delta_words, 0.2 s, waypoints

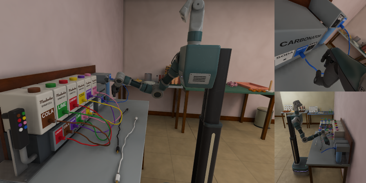R -199 351 1260, -12 99 8, -32 -11 94, 17, tips 17 25 106, 17 69 107, 6 44 74, -10 40 66, -21 39 59. Base. Camera 1290, 1 23 97, 100 -3 0

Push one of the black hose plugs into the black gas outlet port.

R right 15 down 3 near 4 tipaway 4 ccw 6 tipright 6t500500500i500500500m500500500r500500500l500500500 B500500500
